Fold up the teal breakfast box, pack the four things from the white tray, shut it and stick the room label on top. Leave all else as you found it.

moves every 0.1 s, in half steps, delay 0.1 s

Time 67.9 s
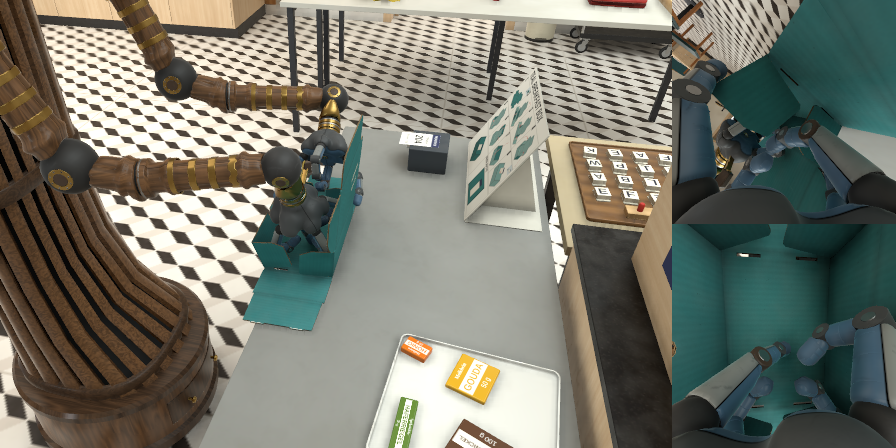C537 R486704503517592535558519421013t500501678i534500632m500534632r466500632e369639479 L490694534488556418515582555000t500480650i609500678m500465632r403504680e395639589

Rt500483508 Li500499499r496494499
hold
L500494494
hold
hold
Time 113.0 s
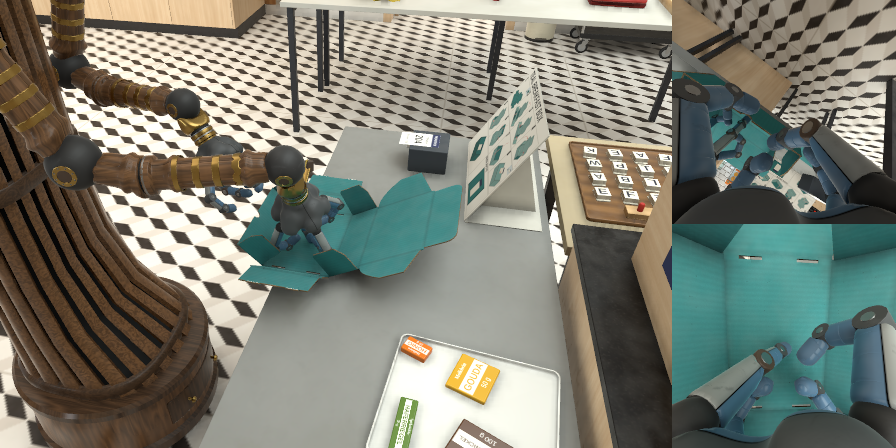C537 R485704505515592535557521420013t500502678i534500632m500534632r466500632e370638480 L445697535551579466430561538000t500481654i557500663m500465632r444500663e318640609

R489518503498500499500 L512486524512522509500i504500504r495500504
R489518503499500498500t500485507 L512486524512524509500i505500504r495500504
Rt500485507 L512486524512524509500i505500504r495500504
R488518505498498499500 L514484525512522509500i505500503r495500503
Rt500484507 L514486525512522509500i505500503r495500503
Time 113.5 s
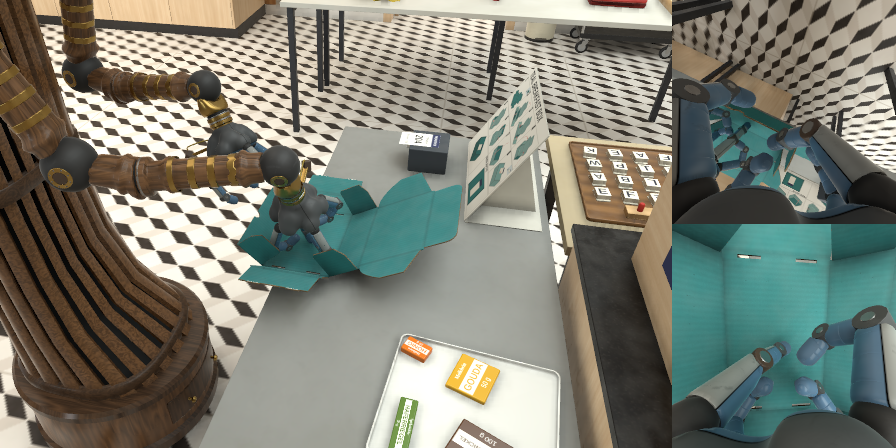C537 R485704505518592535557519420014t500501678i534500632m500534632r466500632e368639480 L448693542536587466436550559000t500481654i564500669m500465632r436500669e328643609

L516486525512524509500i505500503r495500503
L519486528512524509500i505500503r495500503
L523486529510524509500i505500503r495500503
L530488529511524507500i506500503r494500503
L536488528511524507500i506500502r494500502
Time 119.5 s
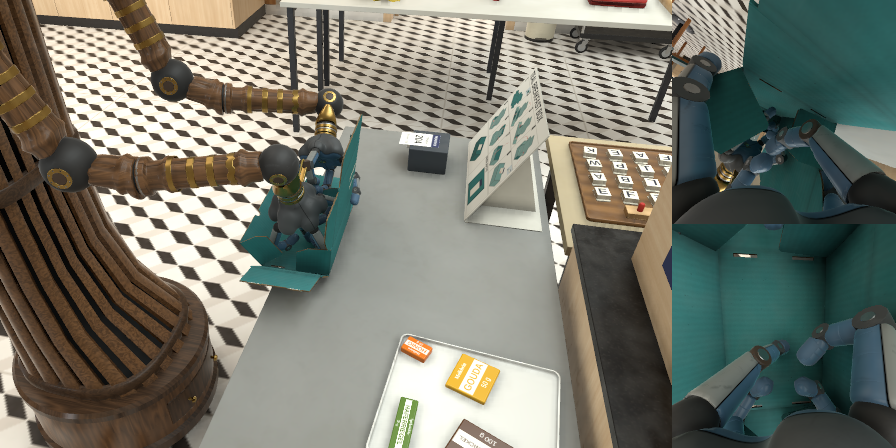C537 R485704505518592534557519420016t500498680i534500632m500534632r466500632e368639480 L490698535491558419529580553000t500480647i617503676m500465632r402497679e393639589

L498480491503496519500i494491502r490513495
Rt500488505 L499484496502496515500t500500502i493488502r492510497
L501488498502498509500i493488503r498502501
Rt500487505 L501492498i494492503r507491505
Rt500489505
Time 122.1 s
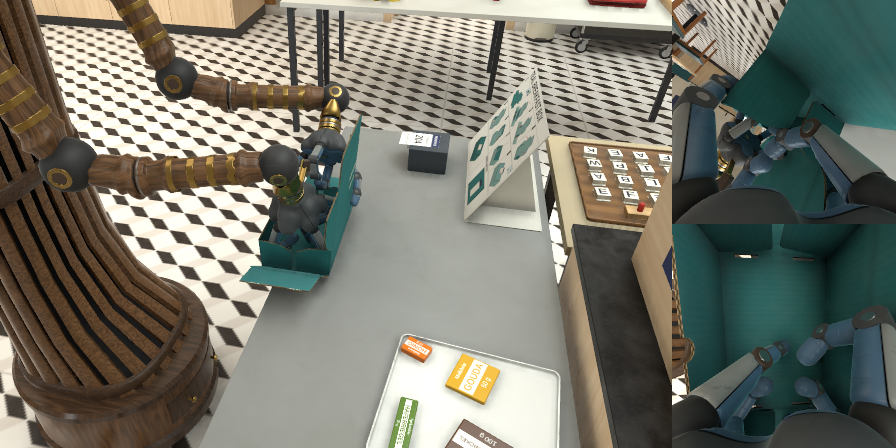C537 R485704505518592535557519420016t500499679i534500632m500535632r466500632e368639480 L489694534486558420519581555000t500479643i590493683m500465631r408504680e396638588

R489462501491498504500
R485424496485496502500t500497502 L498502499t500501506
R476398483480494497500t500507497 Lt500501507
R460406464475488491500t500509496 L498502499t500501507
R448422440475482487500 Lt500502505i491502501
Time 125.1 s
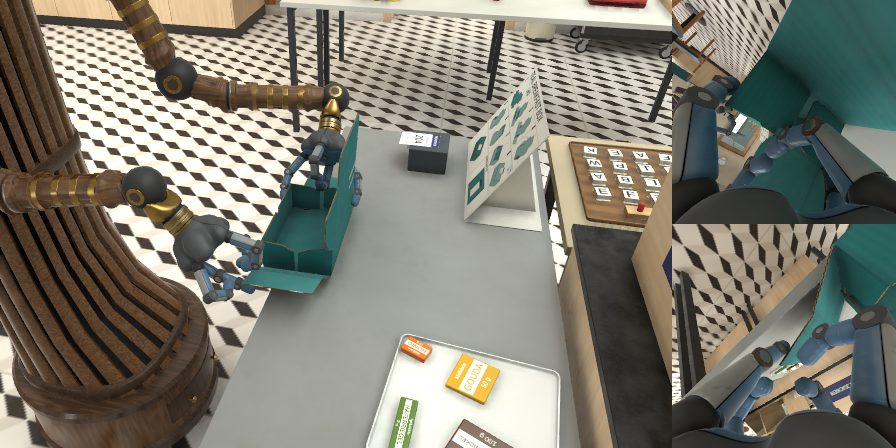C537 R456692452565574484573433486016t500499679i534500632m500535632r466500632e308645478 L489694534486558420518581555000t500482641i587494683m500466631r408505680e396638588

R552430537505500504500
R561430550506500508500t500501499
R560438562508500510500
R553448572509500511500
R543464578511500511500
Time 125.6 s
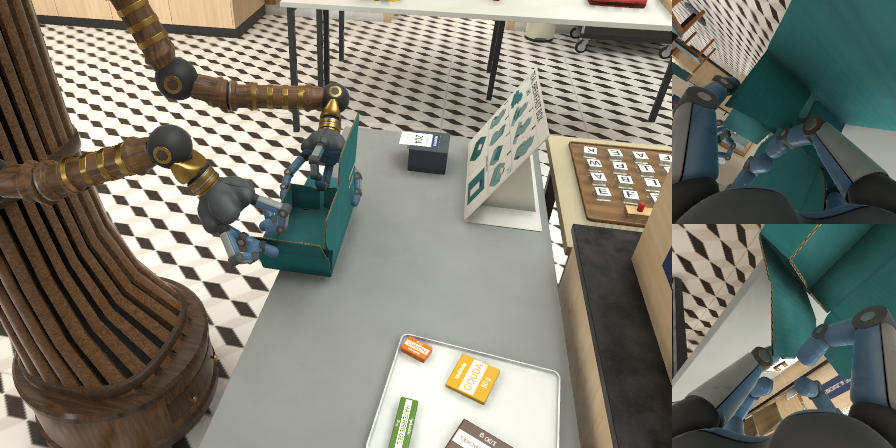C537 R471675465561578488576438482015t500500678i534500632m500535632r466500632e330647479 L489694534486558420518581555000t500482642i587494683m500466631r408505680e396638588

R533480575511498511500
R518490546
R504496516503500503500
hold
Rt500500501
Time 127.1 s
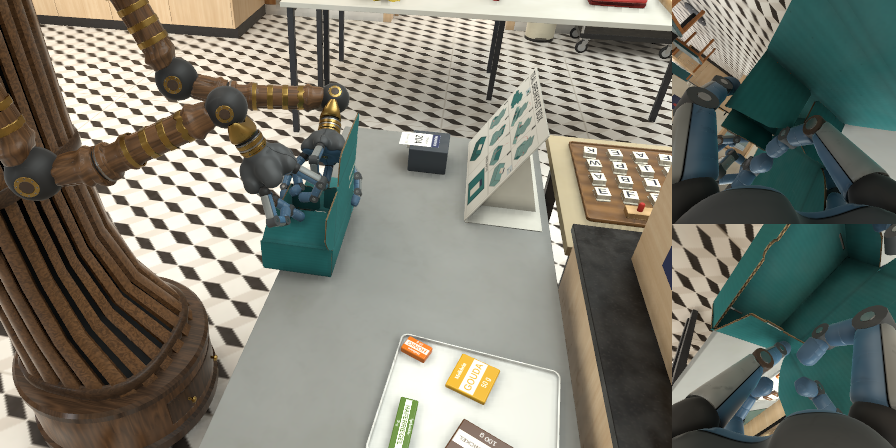C537 R480678492544590496587456479014t500501678i534500632m500535632r466500632e350644482 L489694534486558420518581555000t500482642i587494683m500466632r408505680e396638588

R502532509495500511500t500497501 Lt500494507i494504500
R499530504495500511500t500498501 Lt500491504i495505500
R498518501t500499500 Lt500491502i495506500
R498506499t500499501 Lt500496499i495506500
Lt500502502i494506500r508505501
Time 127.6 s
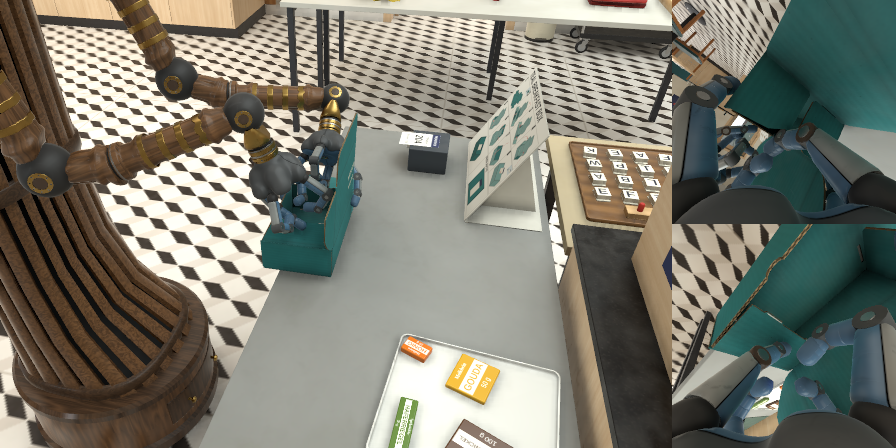C537 R481685493537593492591462480013t500502677i534500632m500535632r466500632e354643483 L490694534486558419518581555000t500474647i587495683m500465632r409505680e396638588

Lt500505503r508506500
Rt500497502
R498508501495500503500t500496503
R498522506487500511500 Lt500503502i494504500
R500532508481500518500t500494503 Lt500505501i495505500
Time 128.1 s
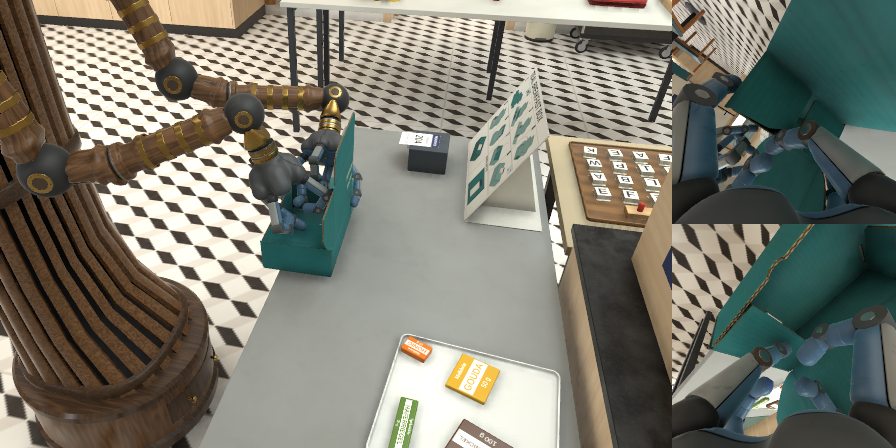C537 R480687493535593490591464481013t500502678i534500632m500535632r466500632e356643483 L489694534486558419518581555000t500478649i587498682m500465632r410508679e396638588

R499536504475502516500 Lt500507502i495506500
R499532496474502514500 Lt500511506i495506499
R497524489478500511500t500495503 Lt500512507
R497520489481500507500 Lt500512507r507501501
R495518488479502507500
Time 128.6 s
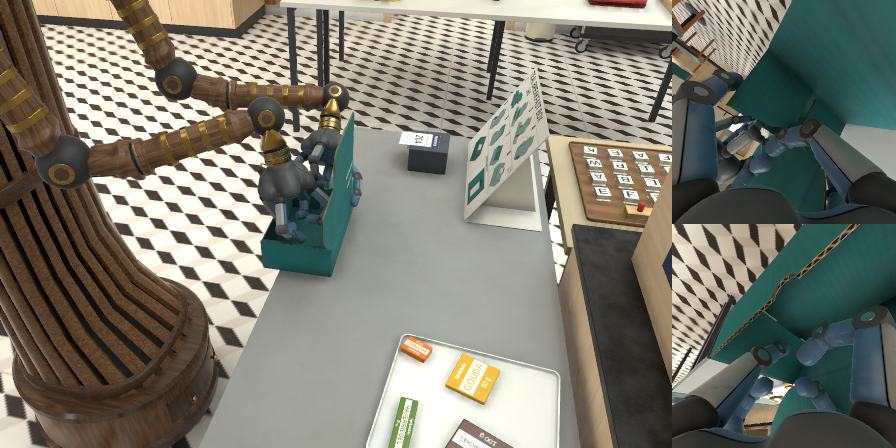C537 R480695492523593470595473488015t500500679i534500632m500535632r466500632e364640486 L489694534486558420518581556000t500481644i587503681m500465632r410510679e396638588

R495516486478502506500
R497514487476500504500
R498508491480500505500
R496500491488502505500
R496494493495502505500
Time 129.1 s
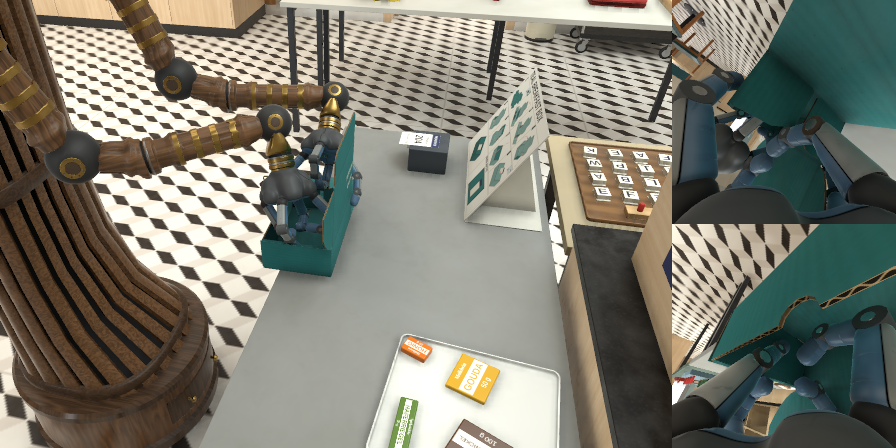C537 R479698489518586452597475492017t500498680i534500632m500535632r466500632e368639489 L489693534487559420518581556000t500483643i587503681m500465632r410510680e396638588

hold
R497498495t500498501
Rm501499500
hold
R498492491514510495500t500498501
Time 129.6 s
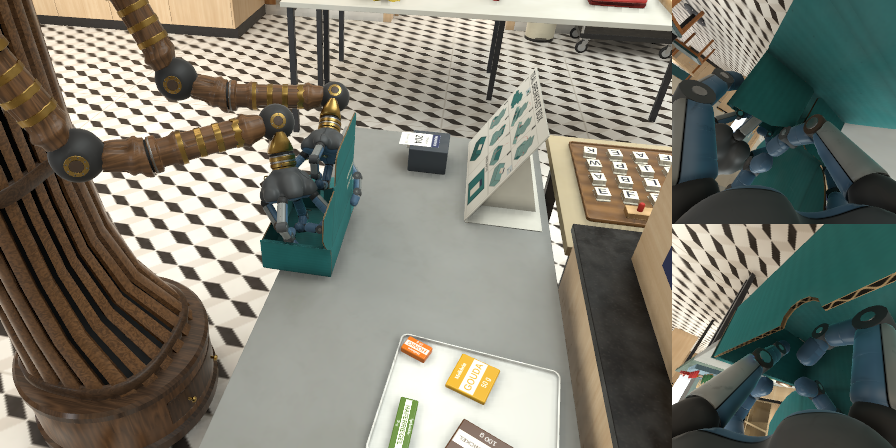C537 R479698489516585451597477492015t500499679i534500632m500534632r466500632e369638489 L489693534486559420518581556000t500483643i587503681m500465632r410509680e396638588

R496480484542530482500
R497476481558542476500t500498500m499501500
R496482482552540483500t500499500 Lt500493500i495504500
R499490487542532491500 Lt500489498i495505499
R500494492539530494500 Lt500487495i495506499r507501501
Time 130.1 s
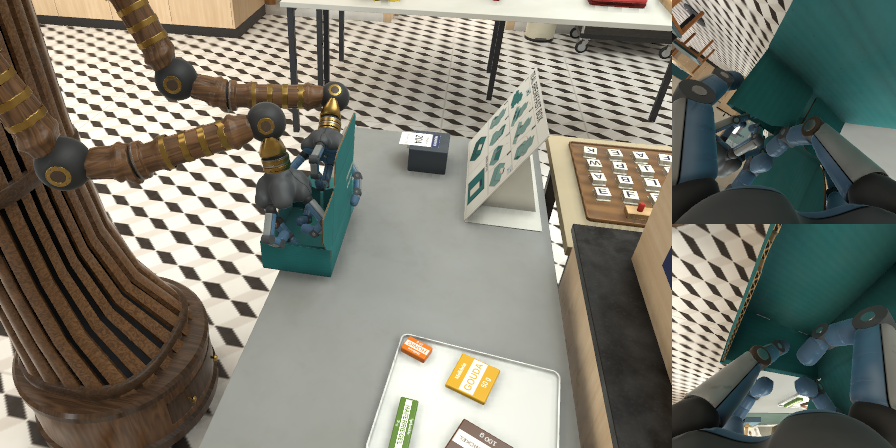C537 R478694487519597484584475452017t500498679i534500632m500534632r466500632e362641484 L489694534486559420518581556000t500478644i587504680m500465632r411509680e396638588

R498494491547536496500t500501500 Lt500490493r508505500
R497496487562546500500 Lt500499500r508507500
R498500485574546503500t500501499 Lt500504504i494504499r508508499
R498506485575536508500
R498512491564524507500
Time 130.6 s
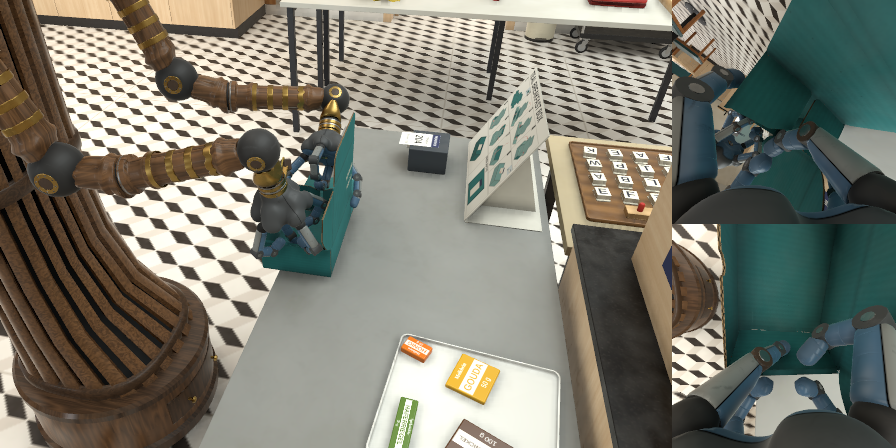C537 R478694486520593532559515421015t500500678i534500632m500535632r466500632e362641479 L489694534486558419518581555000t500477648i587507679m500465632r411513679e396638588

R499520498548512500500t500501500
R499524502530502496500
R498524506516500496500t500502500 Lt500505501i494503500
R501522504507500498500r500499501 Lt500510506i495505499
R499526504502500499500t500502499 Lt500512507
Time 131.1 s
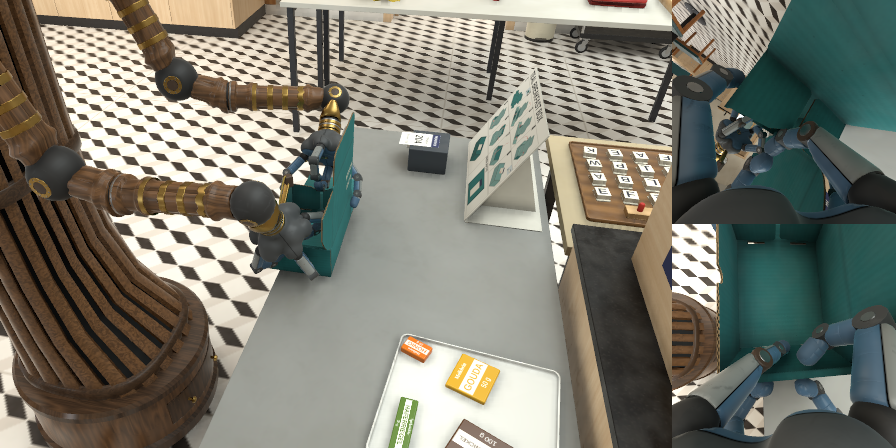C537 R479700487522582554556535425016t500499680i534500632m500535632r466501631e362641477 L489694534486558420519581555000t500479646i587508678m500465632r412515678e396638588

R499520502494500500500t500500499r500499502 Lt500512507i495505499r507502500
R498510499478502504500t500502499 Lt500511506i495504499
R499500498467502506500r500499502 Lt500507503
R499498498463500507500t500504498
R497498497462500508500t500504497
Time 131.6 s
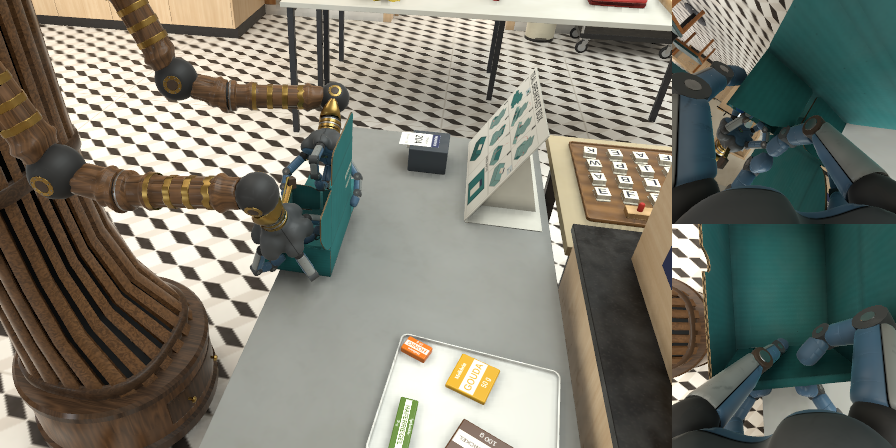C537 R479702486519591536555521419021t500495682i534500632m500535632r463501634e363641478 L489694534486558420518581556000t500483642i588512677m500465632r412515678e396638588

R495496495462502508500t500508496r504498499
R496496493462502508500t500510494m502499500r504497498
R496498491462500508500t500511494r505497497
R496500491467500508500t500513493m503497499
R496502493478500504500t500513493m504497498r506497496
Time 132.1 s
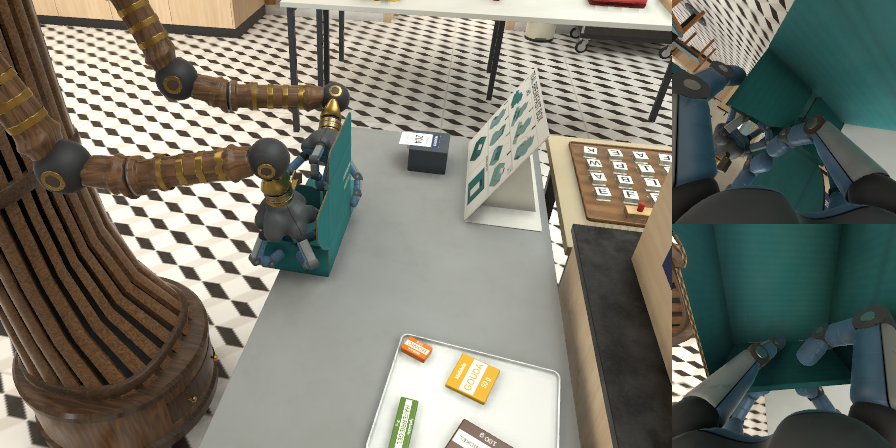C537 R478702484513599508554500416026t500491683i534500632m498536634r463501635e365640482 L490694534486558420518581556000t500483642i588511677m500465632r413515678e396638588

R497508495t500514493r506497496
R497512495493500502500t500515492m503496497r506497495
R497516495t500515492r505497495
R499520498t500515492m502496498r505497495
R499520498t500515491m502496499r504497496
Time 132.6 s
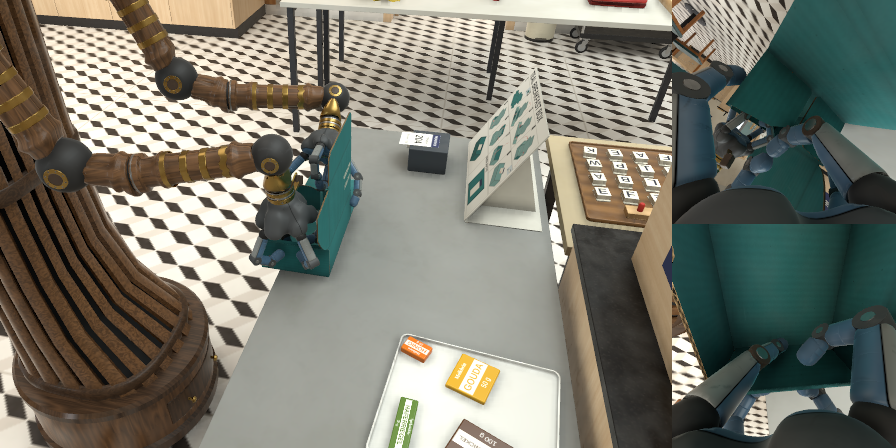C537 R478704483512599505554498416018t500497680i534500632m500535631r466500630e365640482 L489694534486558420518581556000t500483642i588512677m500465632r413516678e396638588

Rt500515491
Rt500516491r503497499
hold
Rm501497501r502497500
Rr502497501 Lt500495504i507500500r493500500
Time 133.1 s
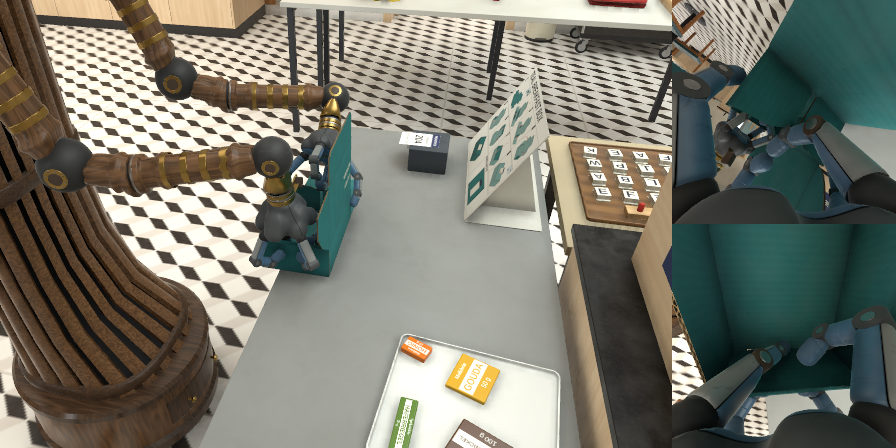C537 R478704483511599505554498416015t500500679i534500632m501534631r467500630e366640482 L489694534486558420518581556000t500483643i588512677m500465632r413516678e396638588

Rt500514491 Lt500491504i508500500r492500500
Rm501498501r501497502 Lt500489502i509500500r492500500
Lt500491502i507500500r493500500
Rm502498501r501497503 Lt500501505i505495501r493494501
Lt500506506i503492502r494489501
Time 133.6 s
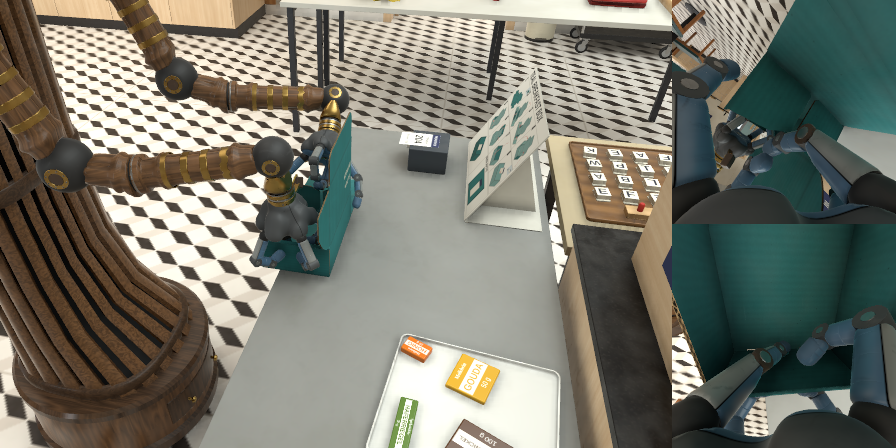C537 R478704483511599505555498416014t500500679i534500632m500534631r466500630e366640482 L489695534486558420518581555000t500473650i599511677m500465632r402515679e396638588

Rm502498501r501497503 Lt500508505i501491502r496488500
Rt500513491m502498502r500497503 Lt500506502i499494501r499491500
Lt500511506
Rr500497503 Lt500513507
Lt500513507i500499500
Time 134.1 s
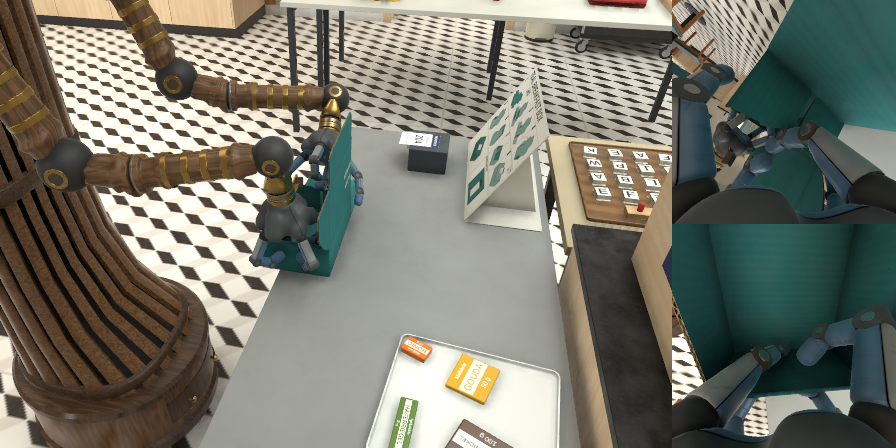C537 R478704483511599505554498416015t500500678i534500632m500534632r465500632e366640482 L490694534486558420518581555000t500481651i599502679m500465632r398502679e396638588

Rr501497502 Lt500513507
Lt500509504
Lt500505500
R500510500502502499500t500513492m503498500 Lt500499496
R497510503516504496500r502497500 L496510499498500501500t500495495
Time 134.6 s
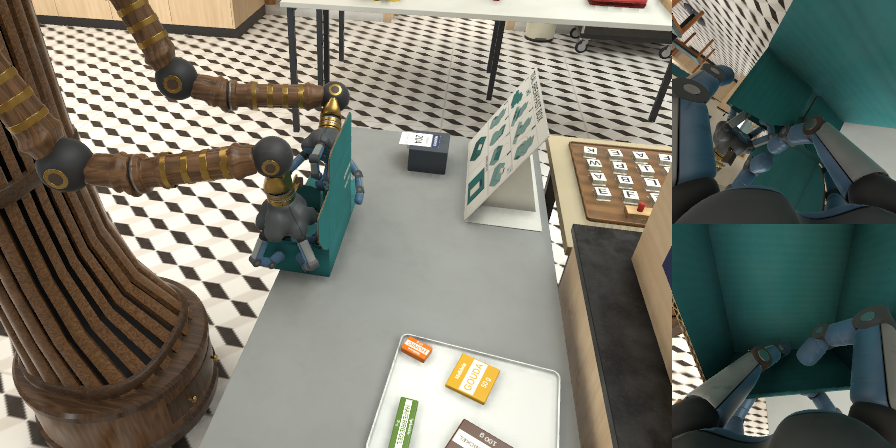C537 R478704484512599506554499416014t500501678i534500632m500534633r465500633e365640482 L490694534487558420519581556000t500483644i599501679m500465632r398502679e396638588

R494512507527504491500 L496502499t500493495
R493512504532504482500t500510494 L494486498t500492497
R492512500533506476500t500507496 L496476499t500493498
R489514495532508473500m500499500 L498476506t500498502
R491514494527508478500m498501499r500497501 L503480513t500502504r499500500
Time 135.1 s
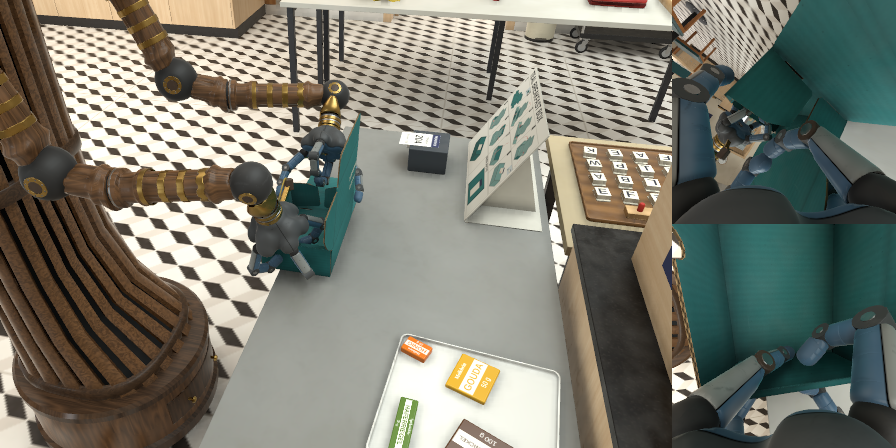C537 R477705485528590534552516416004t500510673i534500632m502533633r467499632e354643478 L489690535486558419518581555000t500476645i599501679m500463632r398502679e395638588

R494514492514506487500t500499501r499498501 L506482524t500503505e511494497
Rt500497502 L509480542506498502500
Rt500496502r499500501 L513472568521494506500
Rt500495503 L510468579537486508500t500501501r500499500
R495514496502500501500t500494503r499502501 L498470568550474505500t500501501i500499500
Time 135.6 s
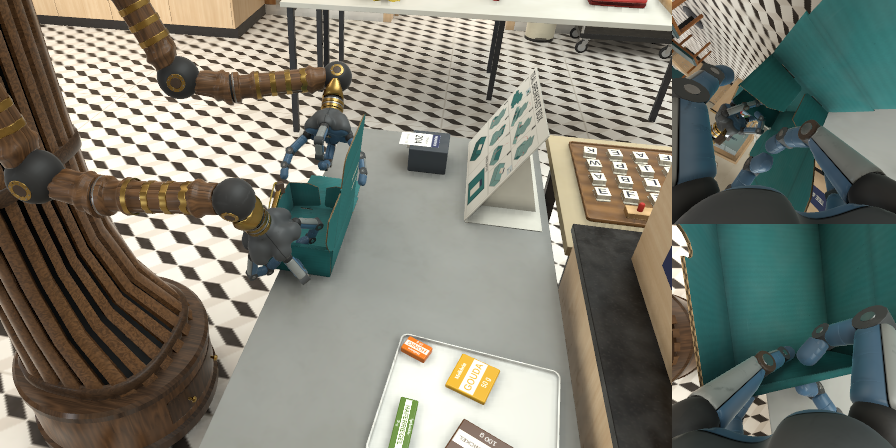C537 R477705485534586538551517416006t500509674i534500632m500534632r466498633e350644478 L492684550489569428512573568000t500479650i599501679m500465632r397502679e396638589

Rt500495503r500502500 L484476552557464503500
Rt500494504 L471482538553450504500
Rt500492505r500501499 L463492529543438503500
Rt500491505 L457502521529432502500
L454508518518428501500r500499500
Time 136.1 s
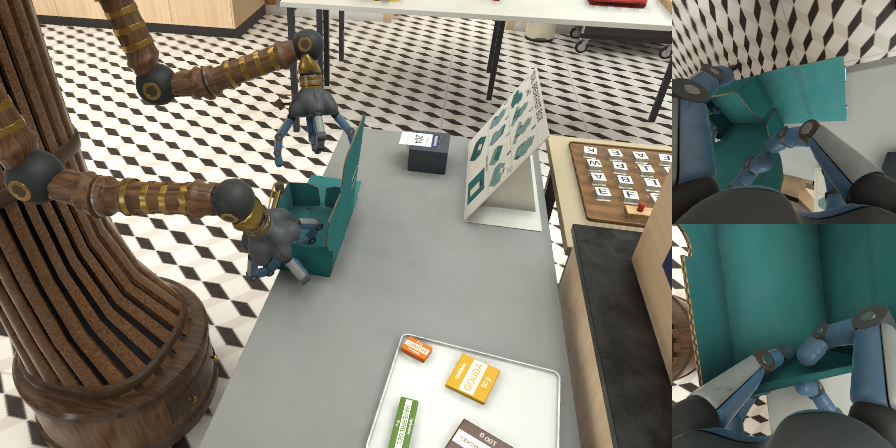C537 R477705485535586538551517416007t500507674i534500632m500534632r466500632e350644478 L486682562513592464467539586000t500480650i599500679m500465632r397501679e376644592

R494514498t500488507 L452512516508424500500
Rt500489506 L451516512501424498500
Rt500488507 L450516509499424498500
Rt500486508 L452516510498426499500
L458514509499434498500
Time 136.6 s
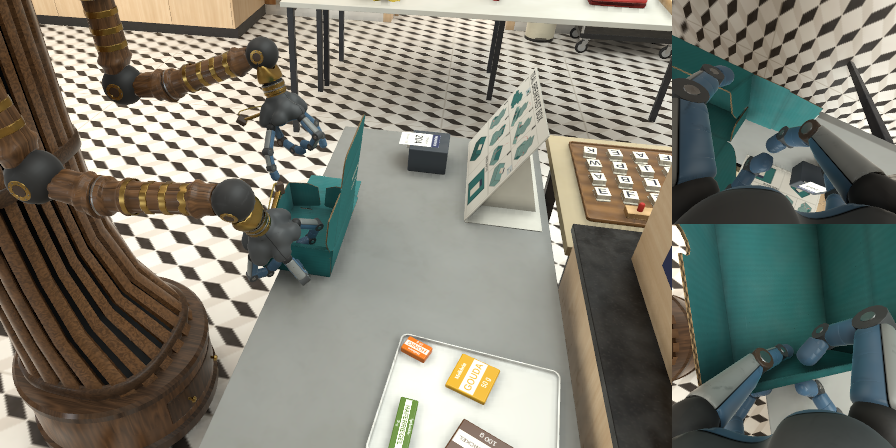C537 R477705484535586538551517416008t500506675i534500632m500534632r466500632e351644478 L473686567533593484417536543000t500480650i599500679m500465632r397500679e352647600

Rt500484508 L467512508499448498500
Rt500486507 L481506503498472499500
Rt500485507
Rt500483508 L499500498500500500500
Rt500482509
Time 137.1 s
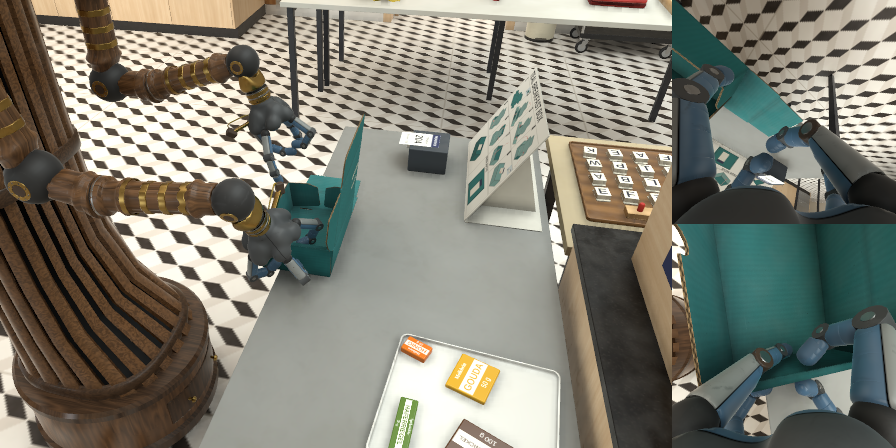C537 R477705484535586538551517415011t500503676i534500632m500534632r466500632e351644478 L469687568537593492410538521000t500480650i599500679m500465632r397500679e346646603

Rt500483508
Lt500506514i474500496r527500497
Rt500482509 Lt500516525i442500471r560500473
Rt500484508 Li441500457r562500458
hold
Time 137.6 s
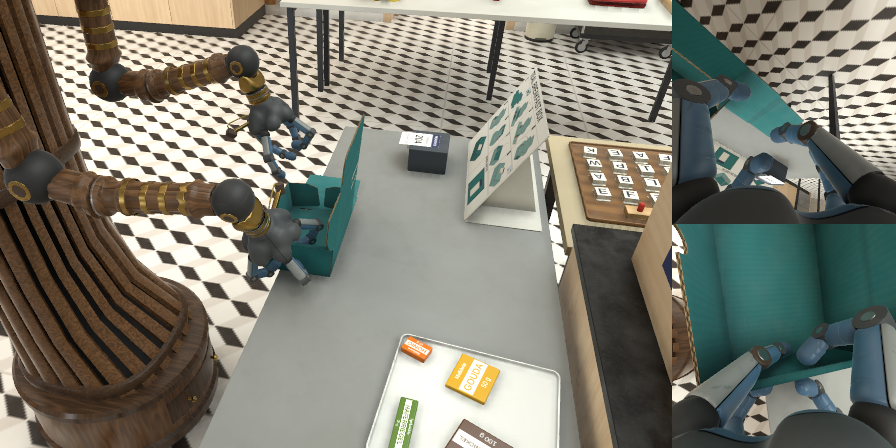C537 R477705484535586538551517415012t500502677i534500632m500534632r466500632e351644478 L469687568537593492410538521008t500493673i547500656m500465632r452500658e346646603

Rt500481509 Lt500505504
Lt500504503i497500494
Li498500495r502500494
Lt500502502
Ri501500501
Rt500482509
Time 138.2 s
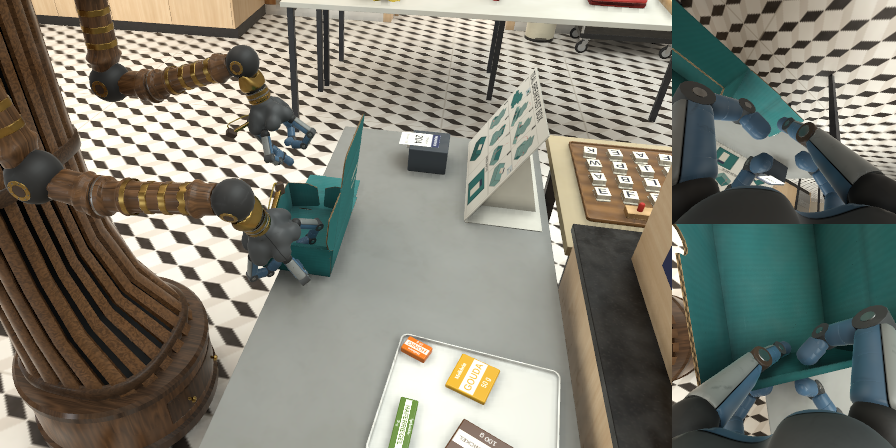C537 R477704484535585538551517415014t500500678i534500632m500534632r466500632e351644478 L469687568537593492410538521015t500500679i534500633m500465632r465500633e346646603

Lr500500499
Rt500482508
Rt500481508i500500499
Rt500483507
L497508503499500496500
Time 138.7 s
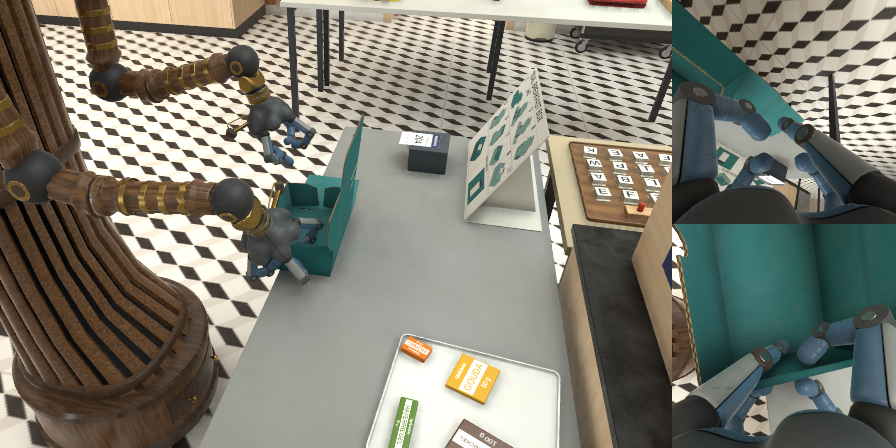C537 R477704484535585538551517415016t500499679i535500632m500534632r466500632e350644478 L469687568537593492410538521015t500500679i534500632m500465632r465500632e346646603

L490534514495498480500
Rt500484507i499500500 L481558524493498465500
Rt500485507 L483574533495498459500
Rt500486506 L494584538497500458500
L519578536503500468500e467490522
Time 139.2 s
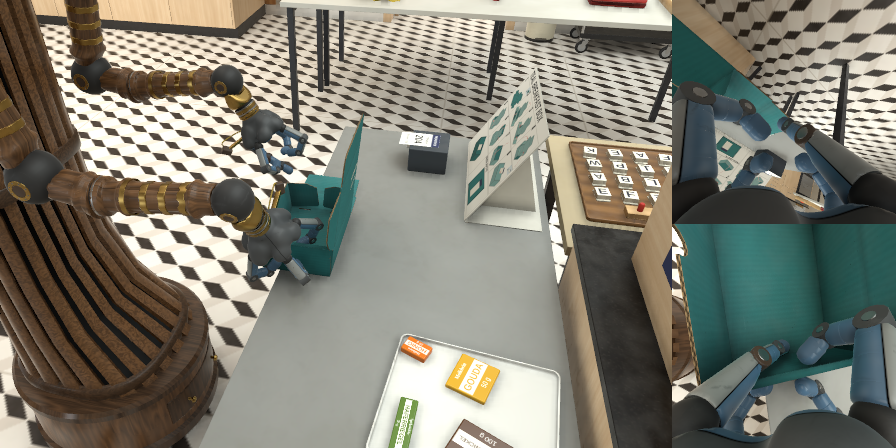C537 R477704484535585538551517416016t500499679i534500632m500534632r466500632e351644478 L467701574558581489421559518015t500500679i534500632m500465632r465500632e325642612

L544564529509500484500
L559538512508500494500
L558514499505500497500
L542474499501500498500
Ri500501500 L520434501498500499500
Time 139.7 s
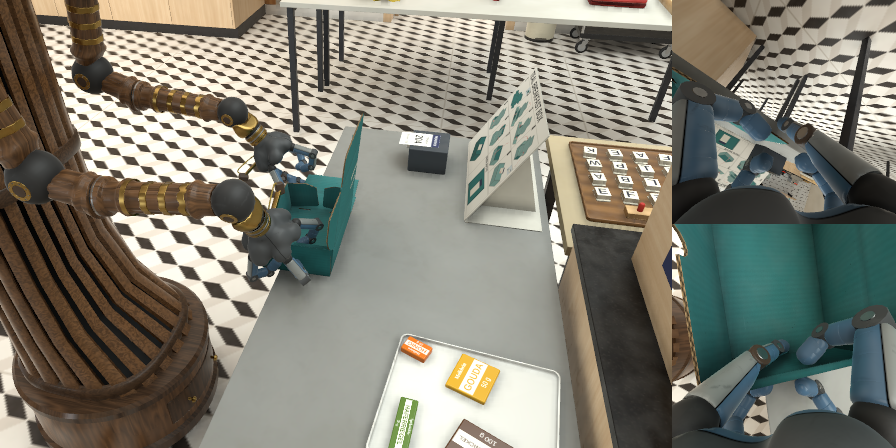C537 R477704484535585539551518416017t500498679i534499632m500534632r466500632e351644478 L481712578567574492428567521015t500500679i534500632m500465632r465500632e334644609

Rt500487506 L517408492496500501500
Rt500488506 L528398474491500502500
L540398453491500504500
Rt500488506 L543404435494500509500t500499499
Rt500489506 L534412414494500513500
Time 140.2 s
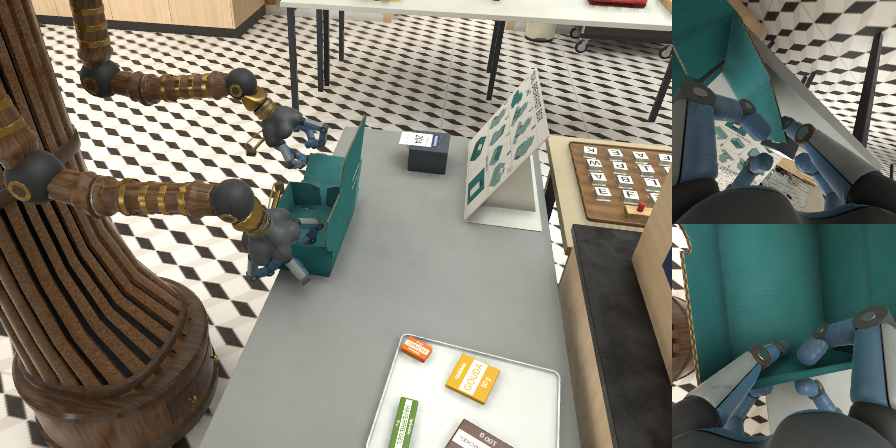C537 R477704484535585539551517416015t500499679i534500632m500534632r466500632e351644478 L488687571565575488427566517016t500501679i534500632m500465632r465500632e344646604

L523424399494500515500
L513448423495500511500
Rt500488505 L503478466t500499499
Rt500486506
Lt500499500
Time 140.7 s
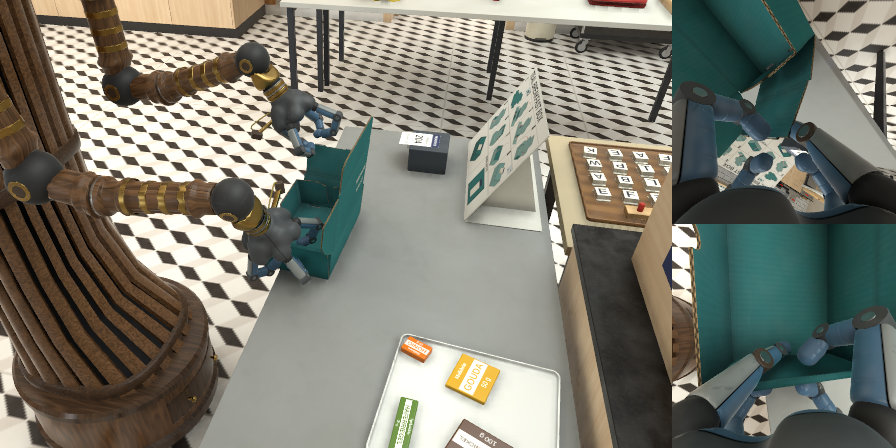C537 R477704484535585539551517416014t500501678i534500632m500534632r466500632e351644478 L492673555558580485421560515015t500500678i534500632m500465632r465500632e356647597

Lt500498499
Rt500488506 L490496466498508506500t500498500
Rt500489506 L479490426498518514500t500499500
L476490413498516514500
Rt500488506 L482496429499506510500t500501500
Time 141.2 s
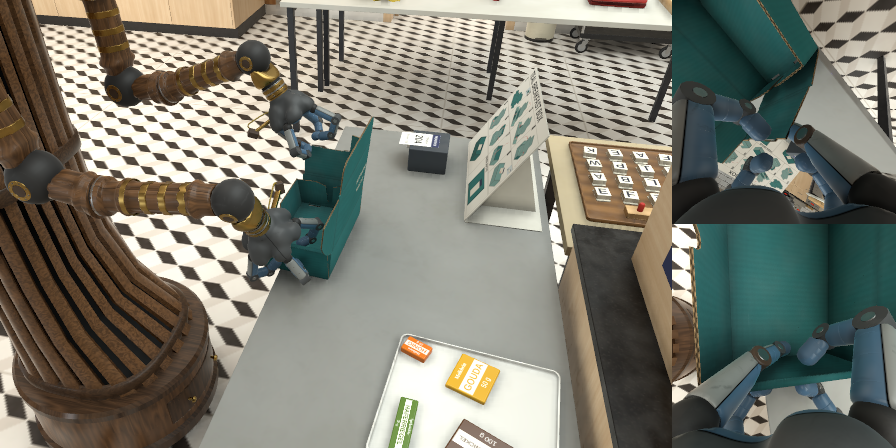C537 R477704484535585539551518416014t500501678i534500632m500534632r466500632e351644478 L489672545552583479420556521014t500499679i534500632m500465632r465500632e361647594

L488502445502502509500t500501500
L488502451502502509500
L490508452500502506500
Rt500486507 L493516459500502506500t500505503
L497520466502502509500t500505503
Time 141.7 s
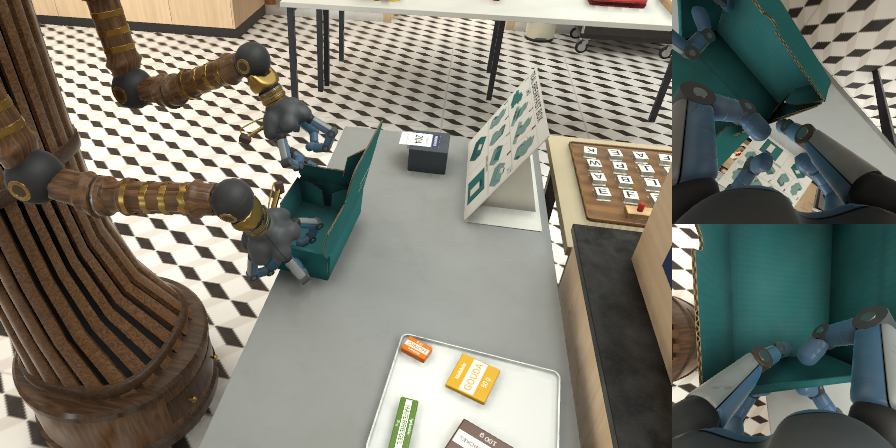C537 R477704484535585539551518416013t500502678i534500632m500534632r466500632e351644478 L486673533546587480416550522012t500497677i534500632m500465632r465500632e366646590

L502524471503502511500t500505503
Rt500486507 L502530476506502510500
L505532481508502508500
Rt500485507 L506534487511500507500
L506532491511500505500
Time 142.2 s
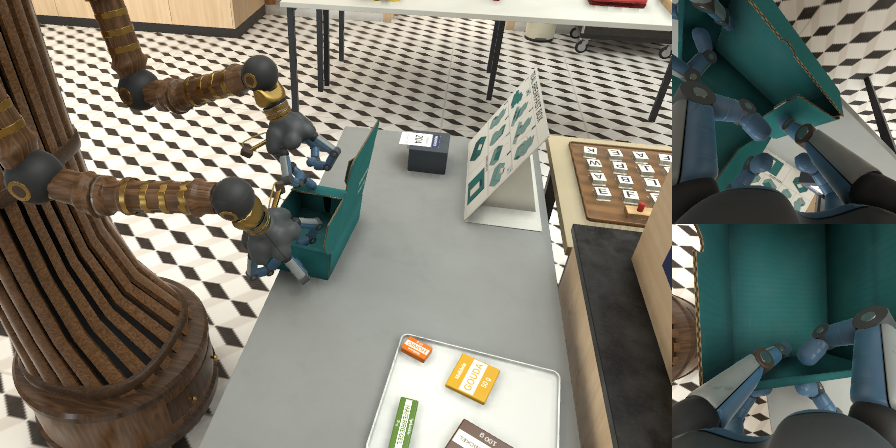C537 R477704485535586537550516415012t500502678i534500632m500534632r466500632e350644478 L487681526538591484413541526017t500501680i534500632m500465632r465500632e373645585

Rt500484507 L505524495509500505500t500501500
hold
Rt500485507 Lt500501500
Rt500487507 Lt500501500
hold
